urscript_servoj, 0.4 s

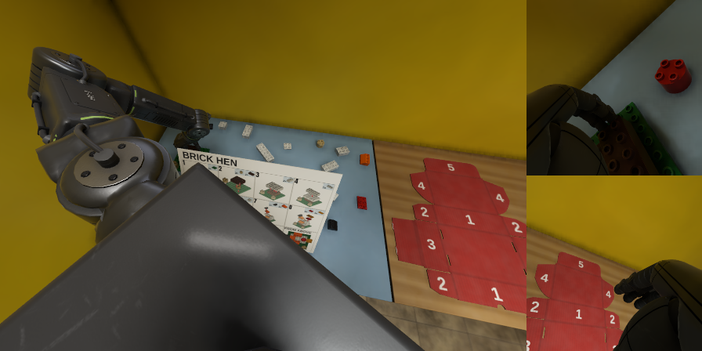R joints -3 115 17 119 -84 59 -140, 461 -331 1263, 0 0 -100, 100 0 0, 81, tips 13 -10 103, 18 89 104, 3 90 105, -11 90 102, -24 88 86. L joints 81 87 -130 100 53 -73 153, 258 575 872, 1 1 -100, 50 -87 0, 59, tips 13 -5 104, 20 -76 105, 6 -76 105, -9 -35 47, -19 -35 43. Torso joints 835. Base. Head 40 61. Camera 102 43 1486, 36 31 -88, 65 -76 0
servoj([-0.0552, 2.0142, 0.3014, 2.0787, -1.4673, 1.0255, -2.4427]) # right
rq_move(0) # right
set_thumb([0.013, -0.010, 0.103]) # right
set_index([0.018, 0.089, 0.104]) # right
set_middle([0.003, 0.090, 0.105]) # right
set_ring([-0.011, 0.090, 0.102]) # right
set_little([-0.024, 0.088, 0.086]) # right
servoj([1.4129, 1.5251, -2.2730, 1.7474, 0.9188, -1.2663, 2.6699]) # left
rq_move(68) # left
set_thumb([0.013, -0.005, 0.104]) # left
set_index([0.020, -0.076, 0.105]) # left
set_middle([0.006, -0.076, 0.105]) # left
set_ring([-0.009, -0.035, 0.047]) # left
set_little([-0.019, -0.035, 0.043]) # left
set_torso([0.835])
set_base([0.000, 0.000, 0.0000])
set_head([0.7054, 1.0695])

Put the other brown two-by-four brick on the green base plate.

servoj([1.4144, 1.5196, -2.2699, 1.7460, 0.9332, -1.2739, 2.6651]) # left
rq_move(115) # left
set_thumb([0.013, -0.019, 0.104]) # left
set_index([0.020, -0.069, 0.106]) # left
set_middle([0.005, -0.069, 0.105]) # left
set_ring([-0.009, -0.036, 0.047]) # left
set_little([-0.018, -0.035, 0.043]) # left
set_base([0.000, 0.000, -0.0001])
set_head([0.7038, 1.0693])
